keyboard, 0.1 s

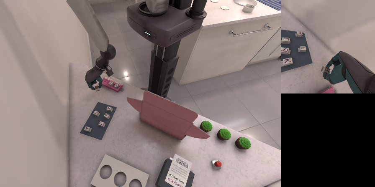R -253 617 465, -1 100 0, -91 -1 -40, 7, tips 15 32 124, 15 62 126, 6 45 62, -10 43 56, -22 42 51. Base. Camera 693, 1 82 57, 100 -1 0

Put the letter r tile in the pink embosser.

> a2 w9 e4 x7
